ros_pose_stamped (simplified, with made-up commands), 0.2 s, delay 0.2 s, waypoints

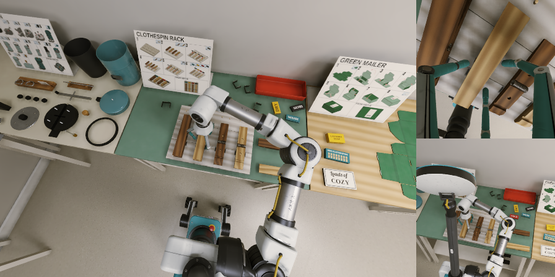R 558 84 869, 0 1 -100, 0 -100 -1, 79, tips 0 -47 199, 40 23 199, -39 23 199. Base. Camera 281 7 1635, 35 7 -93, 18 -98 0
pose: {position: {x: 0.5584, y: 0.0840, z: 0.8692}, orientation: {x: -1.000, y: 0.000, z: 0.002, w: 0.006}}
gripper: {position: 0.0795}
thumb: {thumb_x: 0.0000, thumb_y: -0.0467, thumb_z: 0.1994}
index: {index_x: 0.0399, index_y: 0.0233, index_z: 0.1992}
middle: {middle_x: -0.0394, middle_y: 0.0227, middle_z: 0.1993}
base: {forward: 0.0000, left: 0.0000, turn_left: 0.000}

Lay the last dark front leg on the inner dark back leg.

pose: {position: {x: 0.5602, y: 0.0744, z: 0.8993}, orientation: {x: -1.000, y: 0.004, z: -0.002, w: 0.008}}
gripper: {position: 0.0590}
thumb: {thumb_x: 0.0000, thumb_y: -0.0357, thumb_z: 0.1974}
index: {index_x: 0.0259, index_y: 0.0153, index_z: 0.1972}
middle: {middle_x: -0.0254, middle_y: 0.0147, middle_z: 0.1973}
base: {forward: -0.0007, left: 0.0000, turn_left: 0.000}
